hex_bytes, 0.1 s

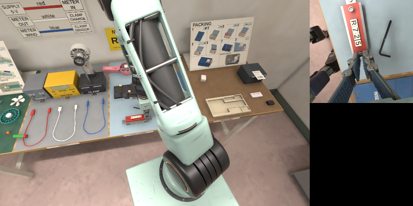R -46 700 399, 0 100 1, -24 -1 97, 8. Base. Camera 754, 0 83 56, 100 0 0

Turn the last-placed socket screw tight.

8057EA8008057F5ABCFFF800800800
